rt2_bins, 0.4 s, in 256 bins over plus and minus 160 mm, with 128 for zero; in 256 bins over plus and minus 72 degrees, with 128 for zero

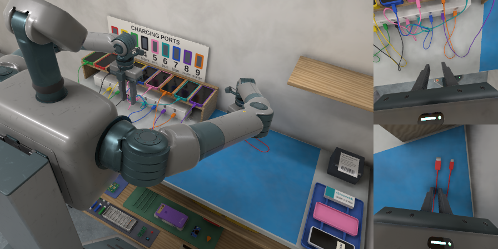R 762 -286 868, 0 0 -100, 92 -40 0, 16. L 498 142 1048, 0 0 -100, -1 -100 0, 39. Base. Camera -280 -501 1839, 66 31 -68, 47 -88 6

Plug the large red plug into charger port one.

0 128 128 127 128 128 128 224 128 128 128 128 128 128 177 128 128 128
